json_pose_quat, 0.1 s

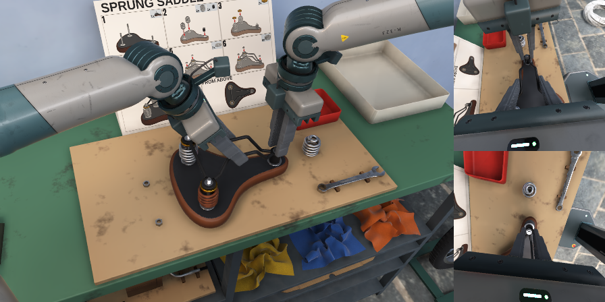R 578 -146 96, 0 0 -100, -100 -4 0, 20. L 579 -44 121, -1 -58 -82, -100 0 1, 50. Base. Camera 109 207 676, 61 -31 -73, -38 -92 8
{"right": {"position": [0.578, -0.146, 0.096], "rotation": [0.002, -0.721, 0.692, 0.001], "gripper": 0.020}, "left": {"position": [0.579, -0.044, 0.121], "rotation": [0.216, 0.674, -0.674, 0.211], "gripper": 0.050}, "base": [0.000, 0.000, 0.000]}

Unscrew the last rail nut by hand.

{"right": {"position": [0.577, -0.147, 0.096], "rotation": [0.002, -0.723, 0.690, 0.001], "gripper": 0.000}, "left": {"position": [0.579, -0.044, 0.120], "rotation": [0.215, 0.674, -0.674, 0.211], "gripper": 0.040}}
